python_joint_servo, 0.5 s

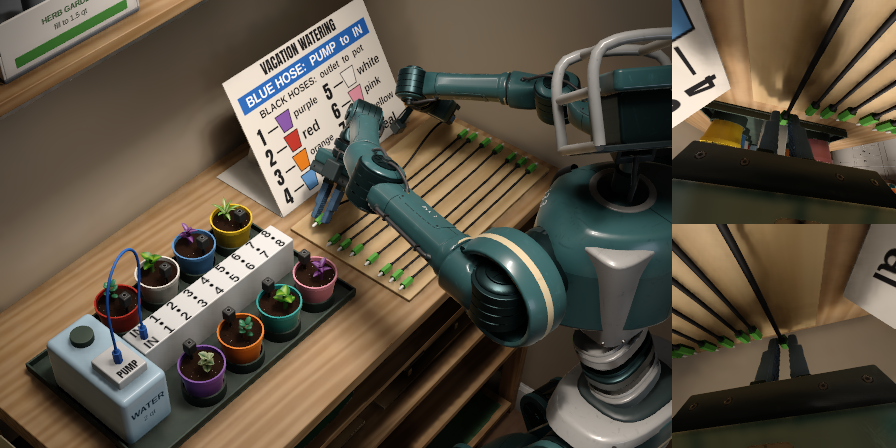R joints 84 6 -102 36 -120 93 -67, 646 -242 51, 12 -63 -76, 98 18 0, 14. L joints 90 0 -117 43 -92 103 -37, 566 165 51, -13 60 -79, -98 -21 0, 14. Torso joints 373. Base. Camera -636 1100 1488, 56 -45 -69, -62 -78 1
right.servo_j([1.467, 0.102, -1.785, 0.635, -2.103, 1.622, -1.162])
right.gripper.move(0.014)
left.servo_j([1.576, -0.003, -2.041, 0.755, -1.612, 1.791, -0.639])
left.gripper.move(0.014)
torso.move(0.373)
base.move(0.000, 0.000, 0.000)

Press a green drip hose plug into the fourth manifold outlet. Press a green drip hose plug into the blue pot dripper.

right.servo_j([1.541, 0.140, -1.643, 0.700, -1.954, 1.710, -1.102])
right.gripper.move(0.000)
left.servo_j([1.700, 0.225, -1.863, 0.978, -1.486, 1.703, -0.554])
left.gripper.move(0.000)
